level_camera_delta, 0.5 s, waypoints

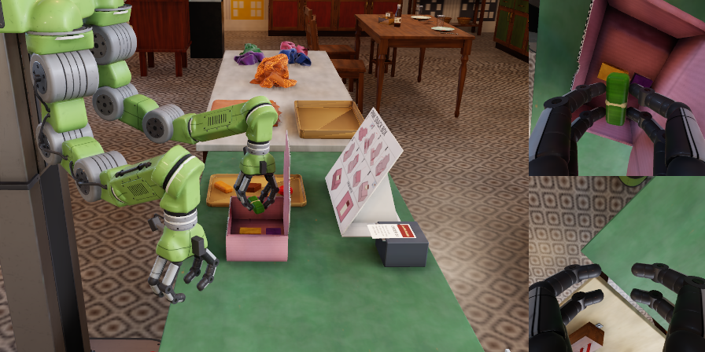R -148 637 934, 0 100 0, 65 0 76, 34, tips 18 -25 131, 18 25 130, -18 25 131, -18 -25 131. L -18 679 1429, -4 100 -1, 93 4 36, 28, tips 19 22 146, 18 -22 146, -18 -22 146, -18 21 146. Base. Camera 797, 0 39 92, 100 -1 0

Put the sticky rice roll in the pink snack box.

R500500500500500500499i500500500m500499500r500500500 L501500443500540496496t500499500i500502499m500504499r500496499 B500500500
